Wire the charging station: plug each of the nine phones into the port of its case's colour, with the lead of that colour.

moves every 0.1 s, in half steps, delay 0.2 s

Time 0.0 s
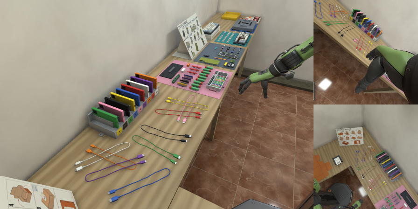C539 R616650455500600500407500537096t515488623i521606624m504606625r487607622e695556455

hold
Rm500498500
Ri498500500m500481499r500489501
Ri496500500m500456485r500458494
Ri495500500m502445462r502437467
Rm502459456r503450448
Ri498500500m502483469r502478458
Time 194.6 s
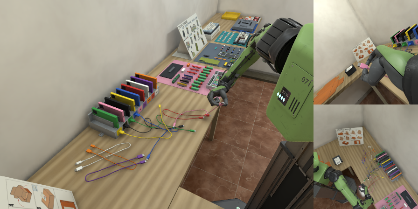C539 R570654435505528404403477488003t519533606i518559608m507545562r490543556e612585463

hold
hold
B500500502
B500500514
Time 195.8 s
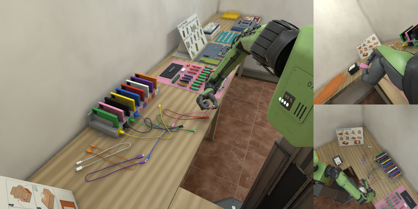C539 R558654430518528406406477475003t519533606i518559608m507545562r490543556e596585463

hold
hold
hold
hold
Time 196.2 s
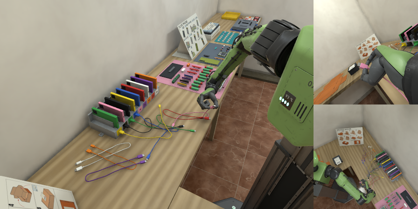C539 R558654430518528406406477476003t519533606i518559608m507545562r490543556e597586463

R475502501502500499500
R445504503506500499500
R414506505511502498500
R396506509512504497500
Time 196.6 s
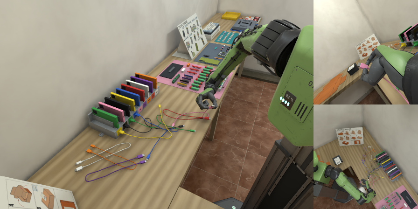C539 R553654430518530406406478475003t519533606i518559608m507545562r490543556e594586463

R384508516519508496500
R382510525522514494500t501510495i502490494
R383514535525520492500t501512494i502489493
R386516543527526491500t501514493i503487492
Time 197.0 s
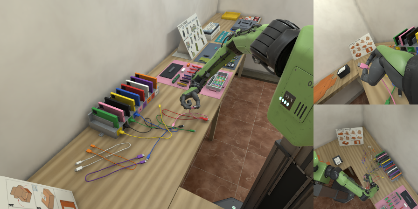C539 R530656434514540410404483478003t519533606i518559608m507545562r490543556e584586464

R390520550529532490500t501516492i503486492
R394524557528538488500t501518490i503484490
R402526562527544486500
R412528563528548485500t502518490
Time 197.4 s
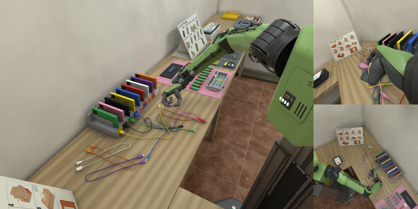C539 R507660444499556417400494496003t519534606i519559607m507545562r490543556e576585465

R424534560528550485500
R437536550529550487500
R449538531530548489500
R458536511533544489500
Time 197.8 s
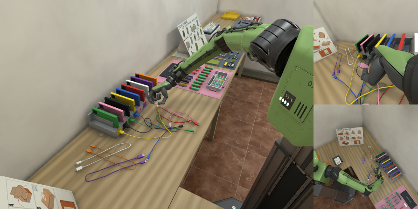C539 R490667456481572433404501529003t519534606i519559607m507545562r490543556e573584465

R471530501533544489500
R482520501533544489500
R495510503533544489500
R505500504533542489500
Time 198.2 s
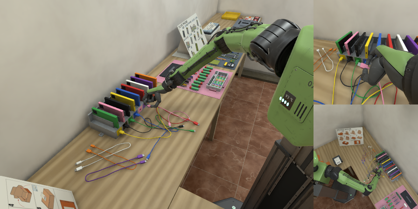C539 R483673459470586459418498557003t519534606i519559607m507545562r490543556e573585465

R516488507532544490500
R522482510528546492500
R514490520516550500500
R501504529504552507500
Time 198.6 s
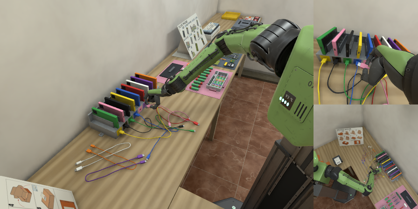C539 R485672461468594489439489579003t519534606i519559607m507545562r490543556e574587464

R494514532495554510500t502516491i502485491
R492520526490554511500t501512494i501489494r500501499
R493522519489554509500t501508496i500492496
R496522512490556506500
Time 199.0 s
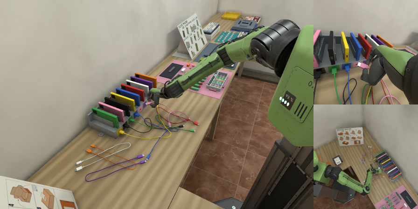C539 R485674467460592501474488596003t519534606i519559607m507545562r490543556e576601457

R500522507490556503500
R504526502491556501500
R506528499491554496500
R510530494491554496500
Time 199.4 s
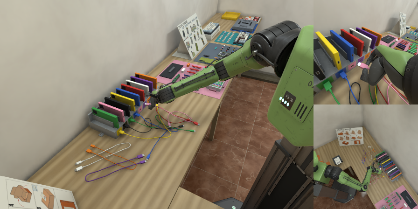C539 R484679469460591510514495599003t519533606i518559608m507545562r490544555e570614447

R513532487490550495500
R513532483491542494500
R512528481491534494500
R511522484494526494500
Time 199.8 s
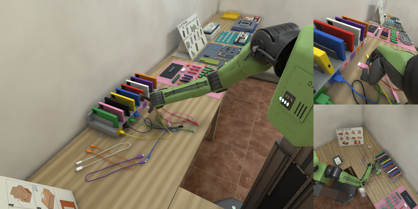C539 R487686467468593516547501588003t519533606i518559608m507545562r490544555e562621437

R507514489
R502504496499504498500
hold
hold
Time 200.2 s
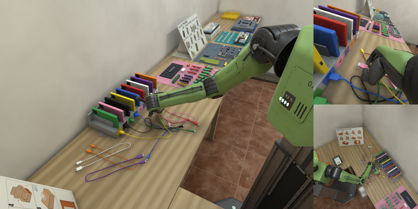C539 R488689465473595517557502582003t519533606i518559608m507545562r490544555e558623433

hold
R488504507499498498500
R478508513497496495500
R471510518495496491500
R466510518495494491500
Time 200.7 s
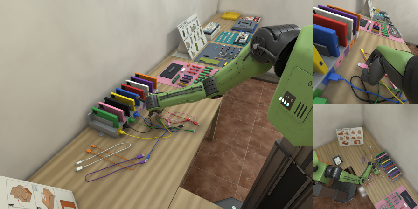C539 R487690466473595516557502582003t519533606i518559608m507545562r490544555e555623432

R466506518493496492500
R471504518494496494500
R476502514496498498500
R479500512497498499500
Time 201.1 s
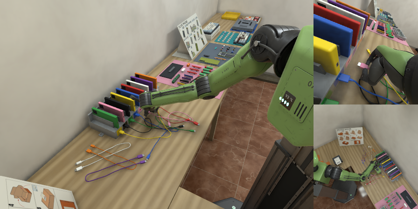C539 R481692469479597511554503584003t519533606i518559608m507545562r490544555e545621429

R485498509498500501500
R488498507498500501500
R491498505
R495498503
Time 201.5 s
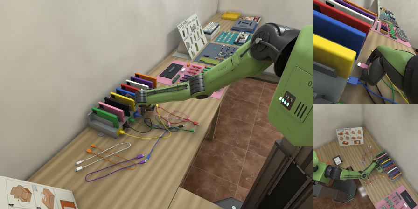C539 R477692472479597508553504585003t519533606i518559608m507545562r490544555e541619428

R495500503
R495500503500500500500
hold
R497500502500500500500t501511495i502491496r500499501
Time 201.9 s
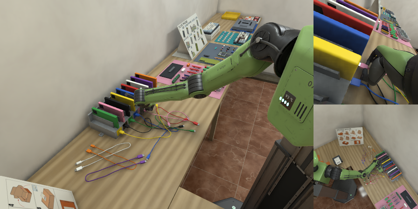C539 R476692472479597507553505585003t519533606i518559608m507545562r490544555e539618428

R497500502t501512494i502489494
Rt501514493i502487493
Rt502516492i503486492
Rt502518490i503484491
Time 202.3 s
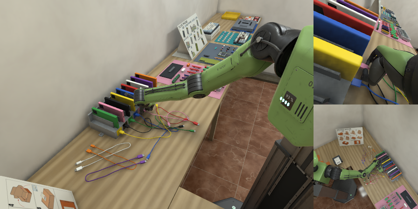C539 R475692473479597507553505584003t518534606i518559608m507545562r490543556e539618428

Ri504484490
hold
hold
hold
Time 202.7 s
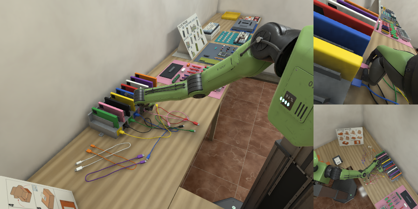C539 R475692473478597507553505585003t518534606i518559607m507545562r490543556e539618428

hold
Rt503515492i503487493r500501499
Rt502510495i502491496m500501499
Rt502509495m500501500
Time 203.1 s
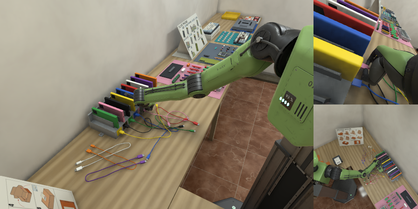C539 R475692473478597507553505585003t518534606i518559607m507545562r490543556e539618428

Rt501511494i499489494
Rt502517490i502484490m500500501r500499501
R497500499t503520488i504482488
Rt503516491i503486492
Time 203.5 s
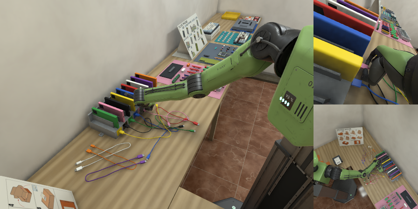C539 R475692473478597507553505585003t518534606i518559608m507546562r490543555e539618428

R496500500t502512494i502489495m500500499r500501499
R494500501497502499500t503515492i503487493
R492500502t503517490i503485491
Rt503519489i502482489m500500501
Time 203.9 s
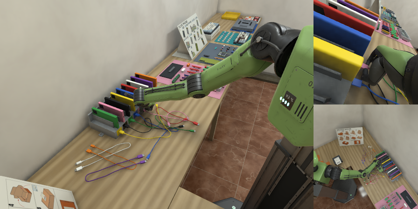C539 R475692473478597507553506584003t518534606i518559608m507546562r490543555e538617427

Rt503521487i501480486r500499501
R494500501t504523485i503479485
hold
Ri505479487
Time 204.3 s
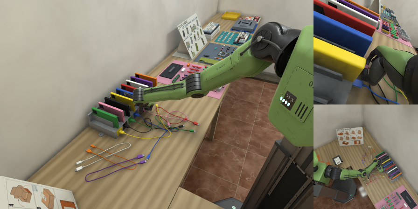C539 R475692473479598506554506584003t518534606i519559607m507546563r490543555e537617427

Ri505480487
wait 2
R493498504
R490498506498502501500
R486498508
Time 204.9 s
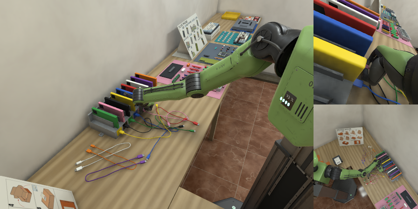C539 R474692473479598506554506584003t518535606i518559607m507546563r490543556e537617427

R485500507498502501500
R485500507498500501500
R485500507498500504500
R483500510
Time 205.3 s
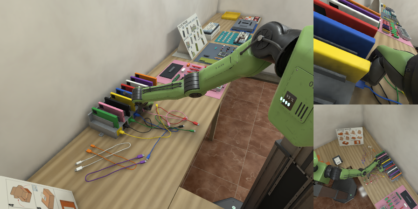C539 R473692473478598505555508583002t517535606i518559607m507546563r490543556e534615426

R481500511t504522486i505479486
R479500512497498502500
R478500513
R481500511499498503500
